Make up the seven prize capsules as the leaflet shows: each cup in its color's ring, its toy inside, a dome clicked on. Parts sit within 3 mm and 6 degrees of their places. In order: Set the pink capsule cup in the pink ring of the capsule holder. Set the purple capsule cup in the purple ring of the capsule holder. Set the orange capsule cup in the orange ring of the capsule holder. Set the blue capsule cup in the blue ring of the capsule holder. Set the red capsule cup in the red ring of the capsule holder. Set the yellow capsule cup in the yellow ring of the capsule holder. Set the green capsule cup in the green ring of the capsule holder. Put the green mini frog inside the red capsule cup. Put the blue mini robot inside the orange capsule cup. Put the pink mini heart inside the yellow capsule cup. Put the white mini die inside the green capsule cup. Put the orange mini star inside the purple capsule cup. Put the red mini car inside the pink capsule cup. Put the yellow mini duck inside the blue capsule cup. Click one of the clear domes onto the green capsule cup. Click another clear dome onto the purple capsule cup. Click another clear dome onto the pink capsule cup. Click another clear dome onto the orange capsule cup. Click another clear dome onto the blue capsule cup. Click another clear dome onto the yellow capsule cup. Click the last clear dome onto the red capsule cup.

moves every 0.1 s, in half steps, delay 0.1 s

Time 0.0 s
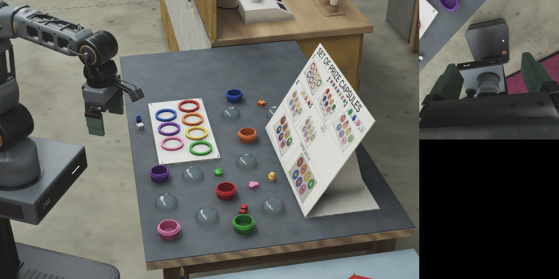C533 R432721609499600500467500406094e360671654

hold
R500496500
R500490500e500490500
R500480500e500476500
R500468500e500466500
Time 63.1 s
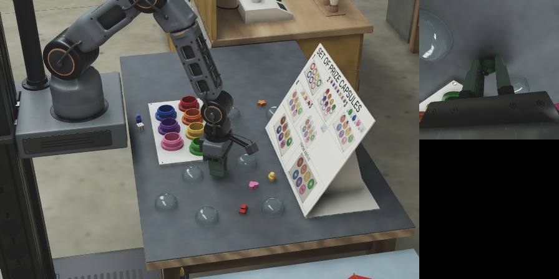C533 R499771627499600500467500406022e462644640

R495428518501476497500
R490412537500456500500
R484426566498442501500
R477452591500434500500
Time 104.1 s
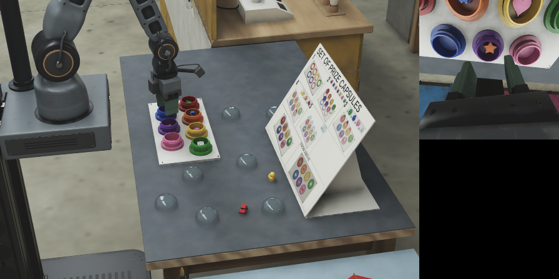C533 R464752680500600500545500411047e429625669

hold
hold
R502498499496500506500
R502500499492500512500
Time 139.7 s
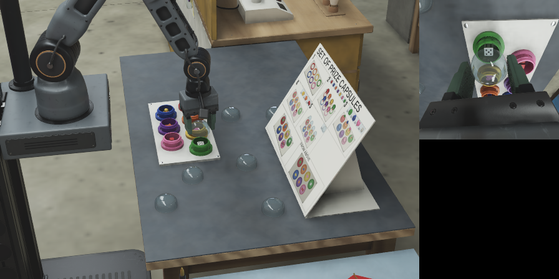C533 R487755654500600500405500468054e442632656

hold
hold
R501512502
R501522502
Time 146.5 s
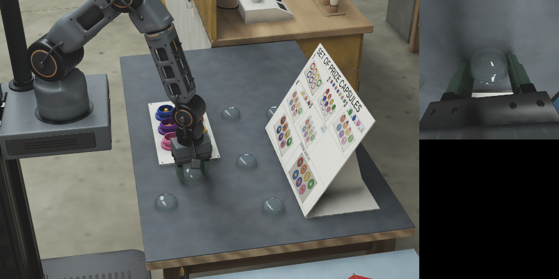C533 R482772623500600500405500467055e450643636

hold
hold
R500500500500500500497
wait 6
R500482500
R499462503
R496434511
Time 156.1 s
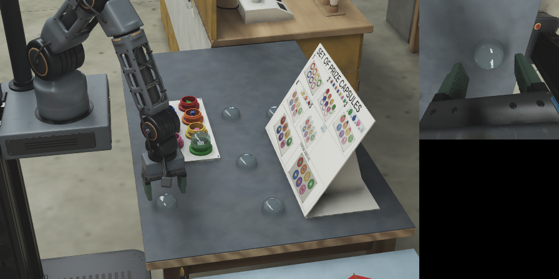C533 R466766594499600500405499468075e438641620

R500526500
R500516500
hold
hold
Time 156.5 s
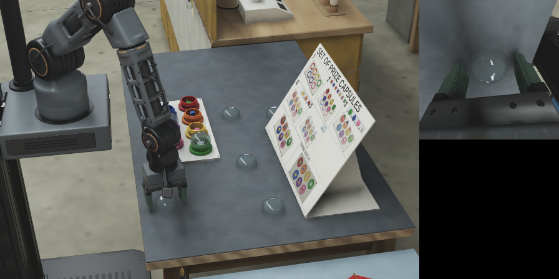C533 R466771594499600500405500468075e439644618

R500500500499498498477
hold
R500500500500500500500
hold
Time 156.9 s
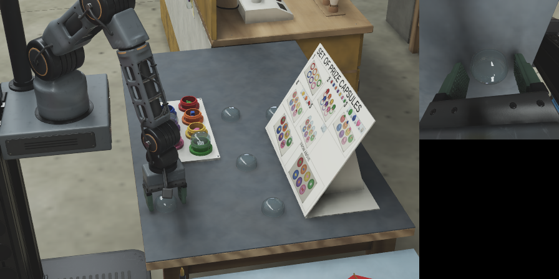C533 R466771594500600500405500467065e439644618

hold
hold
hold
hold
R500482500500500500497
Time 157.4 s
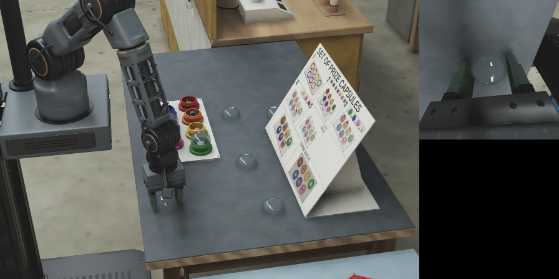C533 R466771594500600500405500468054e439644618

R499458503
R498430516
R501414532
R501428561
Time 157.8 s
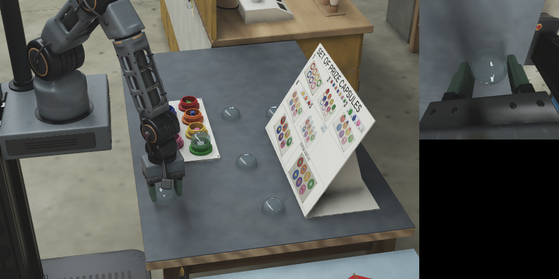C533 R466760596500600500405500468055e433634626

R501454587
R504480608
R503494621
R503500625
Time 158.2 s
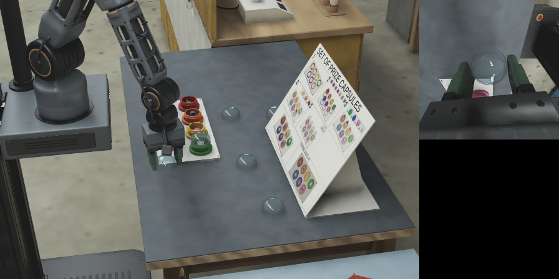C533 R466751616500600499405500468055e429627640

R501502626
R502502624
R502502624
R502504613
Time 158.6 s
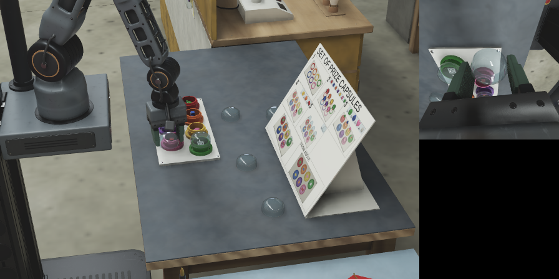C533 R467751643500600499405499468054e430625652

R501508596
R500514564
R501518537
R502512514
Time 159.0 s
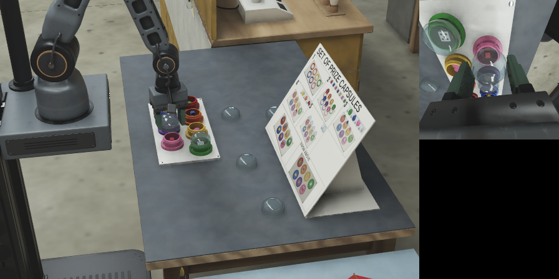C533 R467753660500600499405499468054e432626659

hold
R500500500502500499500
hold
hold
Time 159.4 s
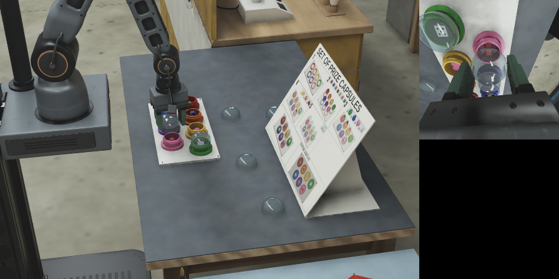C533 R467755661500600500405500468054e433626660

R501510502
R501522502
R501528502
R500526500
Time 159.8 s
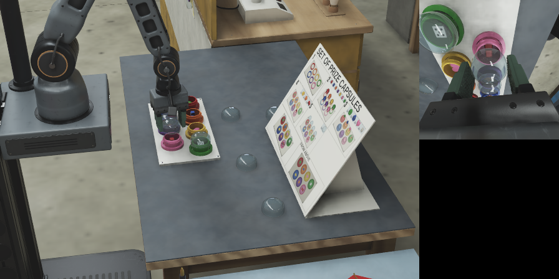C533 R467758661500600500405500468054e437629660

R500518500
R500512500
R500508500
R500506500
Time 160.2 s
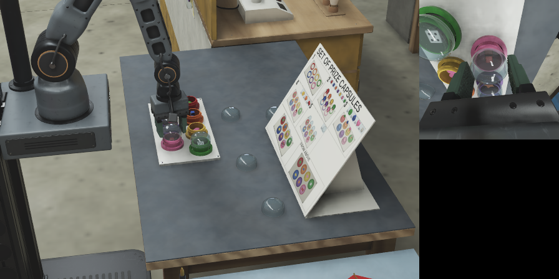C533 R467761661500600500405500468056e440631660

R500506500
R500506500
R500504500
hold
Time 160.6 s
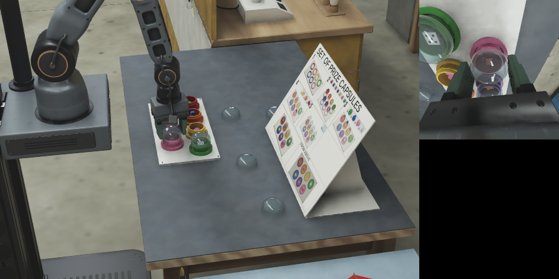C533 R467763661500600500405500468056e441632660

hold
R500500500500500500490
hold
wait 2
R500502500
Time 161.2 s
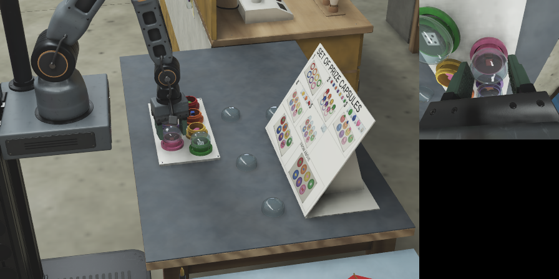C533 R467763661500600500405500468056e441632660

R500506500
R502508499
R500508500
R500512500
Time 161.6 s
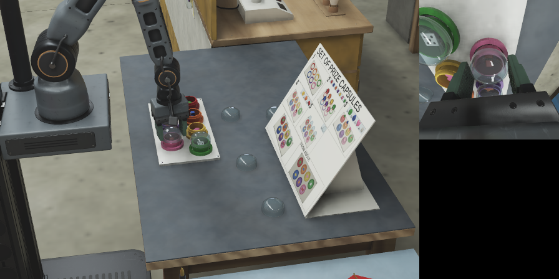C533 R467763661500600500405500468056e442632660

R500516500
R500520500
hold
hold
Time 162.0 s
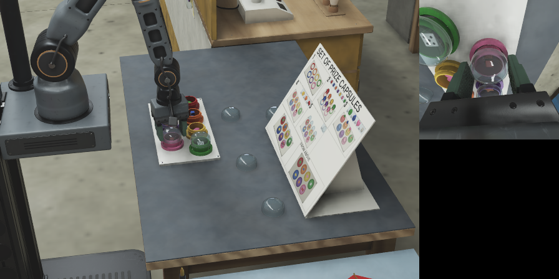C533 R467764661500600500405500468056e442632660

hold
R500510500
R500506500500500500510
R500504500
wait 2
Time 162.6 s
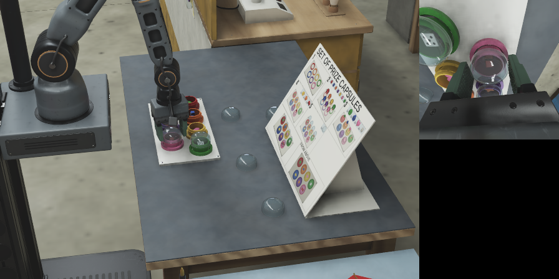C533 R467764661500600500405500468066e442633660

hold
hold
R500480500
R502462499501500502509
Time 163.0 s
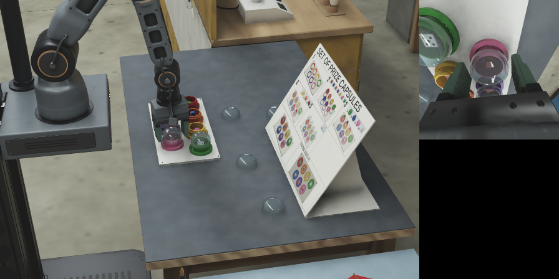C533 R467763661500600500405500468066e441632660

R514452492
R532454484500500500500
R565470469
R594486456
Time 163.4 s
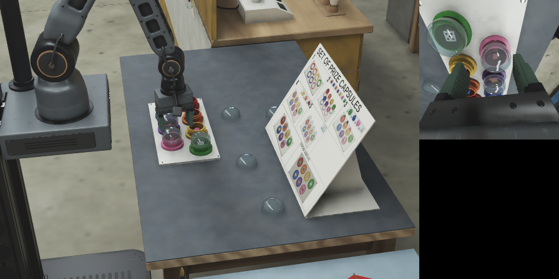C533 R474754658500600500405500468075e436628658

R612496446
R613498443
R611498444
R612500446
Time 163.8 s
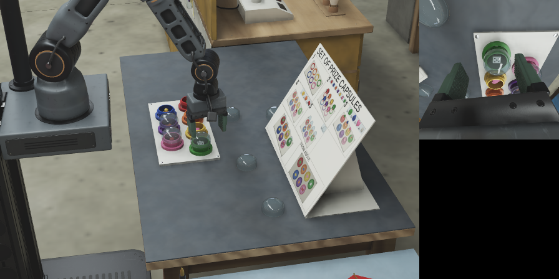C533 R499753646499600500405500468075e446636652

R604504449
R587506459
R558512472
R531518486
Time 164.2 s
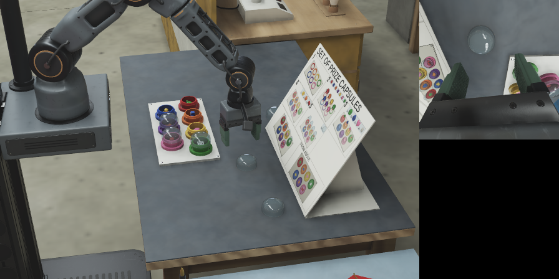C533 R517755637499600500405499468075e456646647

R511514495
hold
R500500500
hold
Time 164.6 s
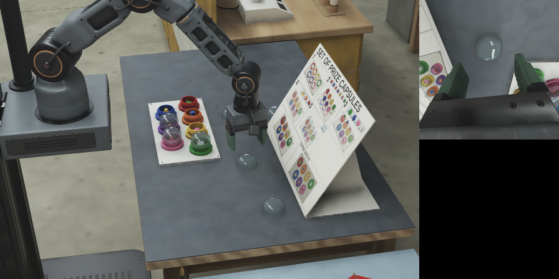C533 R519756636500600500405500468075e457648647

R500502500
R500514500
R500530500
R501544502
R501554502
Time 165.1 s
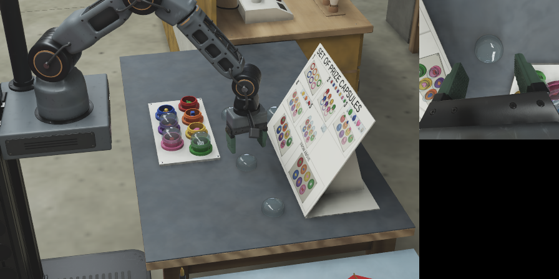C533 R519761636500600500405500468075e460651647

R500550500
R502540499
R500526500
R500516500
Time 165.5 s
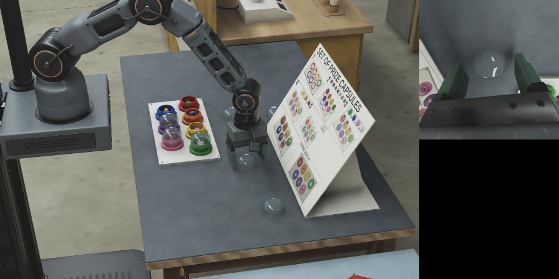C533 R519771636500600500405500468075e463657646

R500506500
hold
R500500500500500500477
R500500500
hold
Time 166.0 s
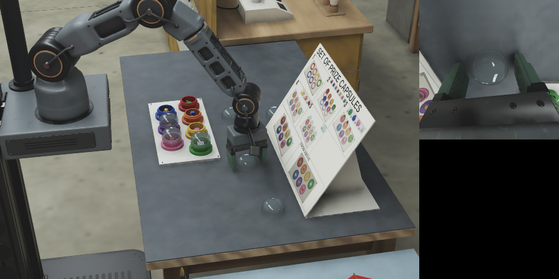C533 R519772636500600500405500468075e463658646

hold
hold
hold
hold
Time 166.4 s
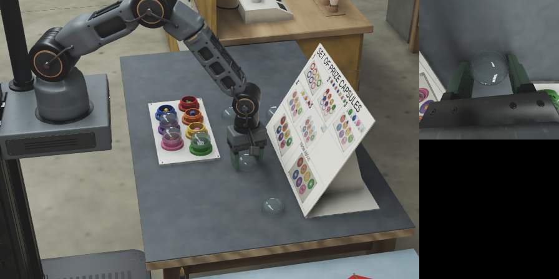C533 R519772636500600500405500468056e463658646

hold
hold
R500500500500500500497
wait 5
R498480501
R497458503
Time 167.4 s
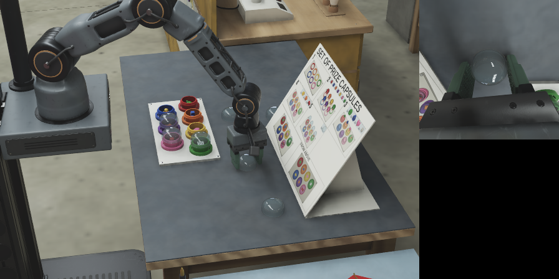C533 R519771636500600500405500468054e463657646

R490428513
R483412525
R465426550
R451454577
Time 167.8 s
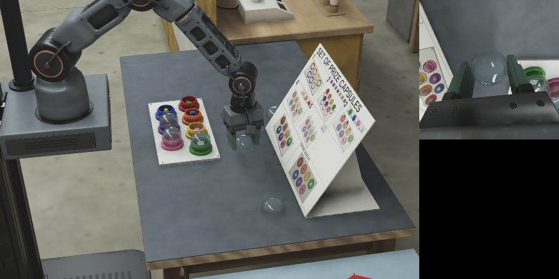C533 R515754642500600500405500468054e454644650

R440480592
R434494602
R431500605
R431500607
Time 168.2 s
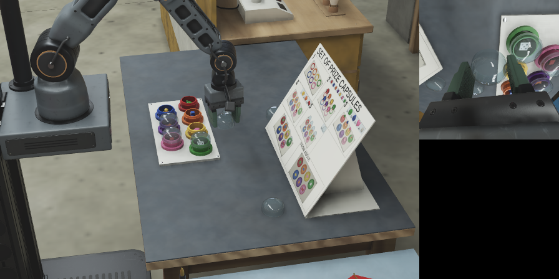C533 R501752663500600500405500468054e446636661

R431500605
R431502605
R437506596
R445508583
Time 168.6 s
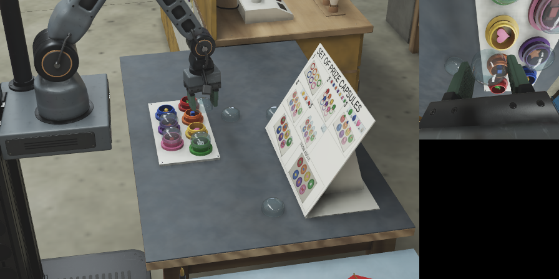C533 R487752685500600499405500468054e440632671

R463514556
R481516530
R494512511
hold
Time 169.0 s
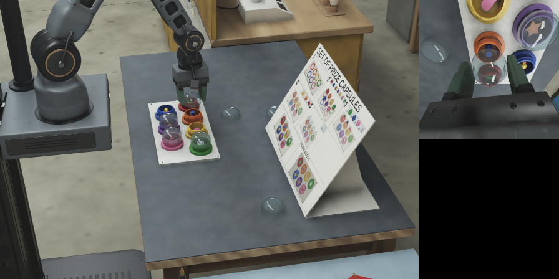C533 R481755693500600499405500468054e439633676

hold
hold
R500512500
R501524502
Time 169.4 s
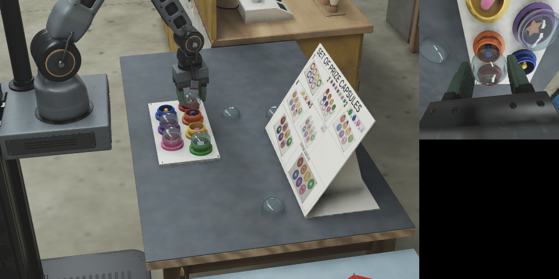C533 R481755693500600500405500468054e440633676

R503528501
R501526502
R500520500
R500514500
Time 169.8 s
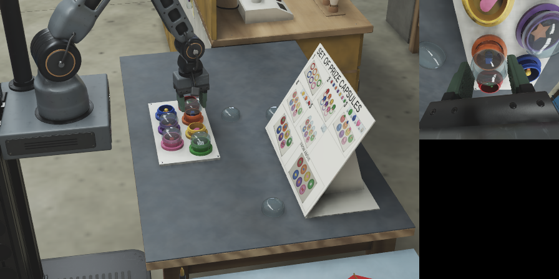C533 R481761694500600500405500468055e443636678

R500508500
R500508500
R500508500
R500506500
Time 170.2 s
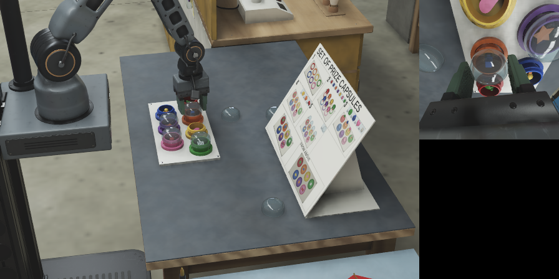C533 R481763694500600500405500468056e444638678

hold
hold
R500500500500500500490
hold
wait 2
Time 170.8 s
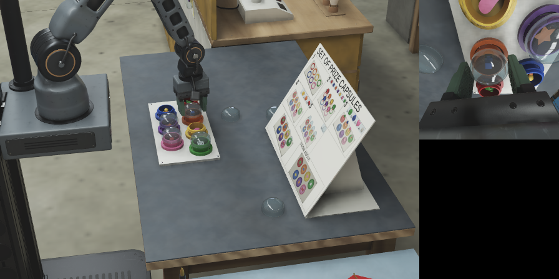C533 R481763694500600500405500468056e445638678

hold
hold
R500502500
R499504498
R500506500
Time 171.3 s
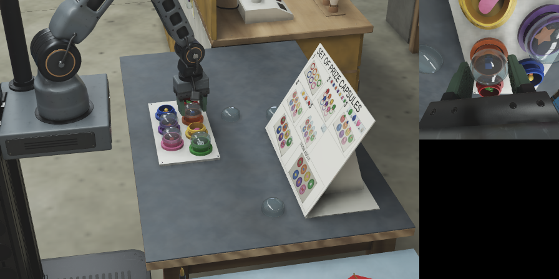C533 R481764694500600500405500468056e445638678

R500508500
R500510500
R500514500
R500518500
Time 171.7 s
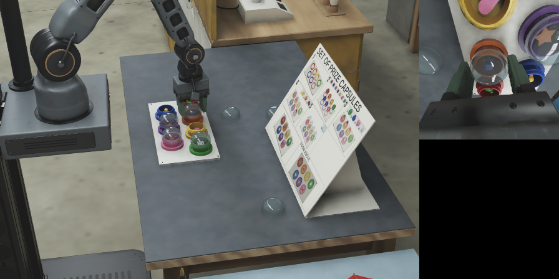C533 R481764694500600500405500468056e445638679

R500520500
hold
hold
R500512500
R500506500500500500510
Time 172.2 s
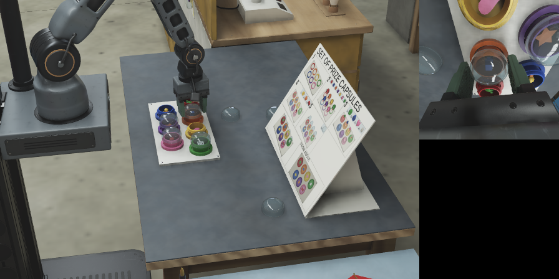C533 R481764694500600500405500468056e445639679

R500504500
hold
hold
hold
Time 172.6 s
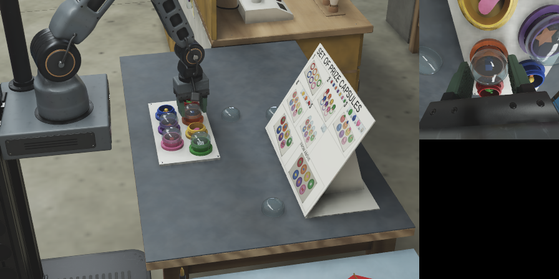C533 R481764694500600500405500468060e445639679

hold
hold
hold
R499486498
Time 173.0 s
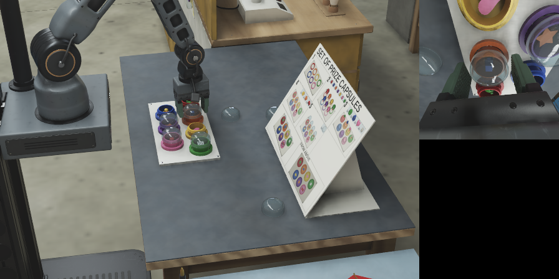C533 R481765694500600500405500468066e445639679

R500472500500500500509
R504458500
R514454502500498500500
R538464507500492500500
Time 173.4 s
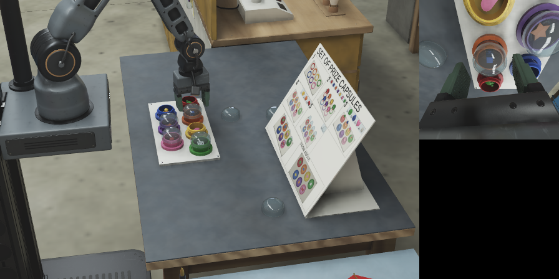C533 R483757694500600500406500467075e441634677

R563482514500488500500
R583494520500486500500
R593498522500484500500
R587502518500484500500
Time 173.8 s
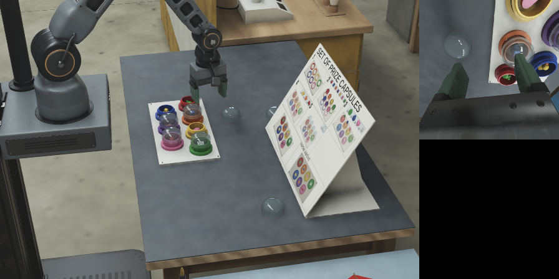C533 R499754698500600500410500457075e447640678

R569504513500488500500
R543508509
R522512505501498497500
R508510503
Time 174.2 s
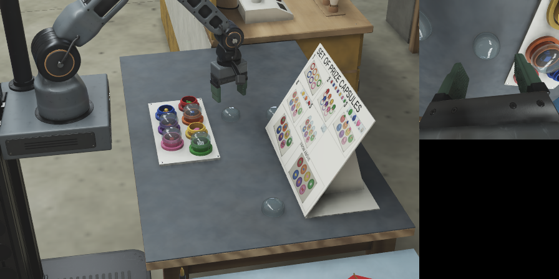C533 R510756700500600500412500452075e453646679

R502504499500498500500
hold
R500500500500500500500
hold
R499512503
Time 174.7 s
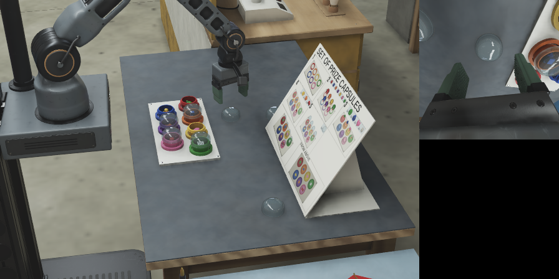C533 R510757700500600500412500452075e453647679

R501528502
R500544500
R500552500
R500548500
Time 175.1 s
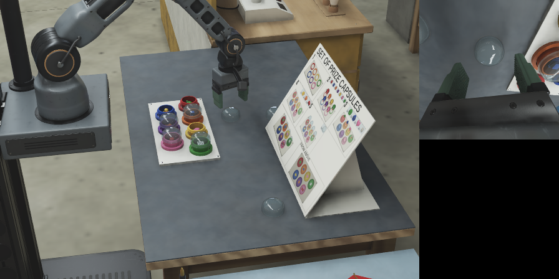C533 R510764700500600500412500452075e457652680

R501540502
R500526500
R500516500
hold
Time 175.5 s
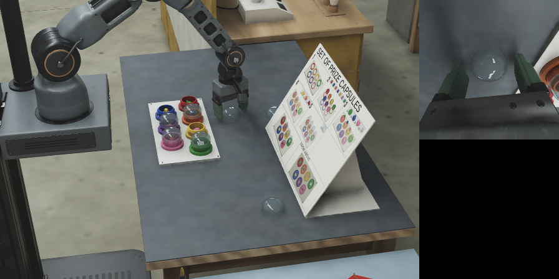C533 R510771700500600500412500452075e459656681

R500502500
R500500500500500500477
hold
hold
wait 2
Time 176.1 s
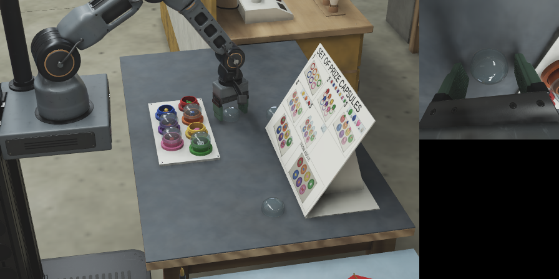C533 R510772700500600500412500452073e459656681

hold
hold
hold
hold
